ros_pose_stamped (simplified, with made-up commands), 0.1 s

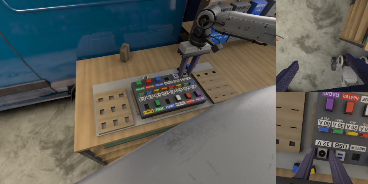R 421 -453 63, 0 0 -100, 21 98 0, 38. L 349 400 276, 0 0 -100, 20 -98 0, 128. Base. Head -28 53. Camera 135 -34 505, 53 -28 -80, -47 -88 0
right_pose: {position: {x: 0.4210, y: -0.4530, z: 0.0628}, orientation: {x: 0.107, y: 0.994, z: -0.001, w: 0.000}}
right_gripper: {position: 0.0376}
left_pose: {position: {x: 0.3492, y: 0.4002, z: 0.2760}, orientation: {x: 0.995, y: 0.102, z: -0.002, w: 0.001}}
left_gripper: {position: 0.1280}
base: {forward: 0.0000, left: 0.0000, turn_left: 0.000}
head: {pan: -0.487, tilt: 0.934}

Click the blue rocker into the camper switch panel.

right_pose: {position: {x: 0.4219, y: -0.4546, z: 0.0698}, orientation: {x: 0.107, y: 0.994, z: -0.001, w: 0.000}}
right_gripper: {position: 0.0396}
left_pose: {position: {x: 0.3493, y: 0.4001, z: 0.2757}, orientation: {x: 0.995, y: 0.102, z: -0.002, w: 0.000}}
head: {pan: -0.488, tilt: 0.933}
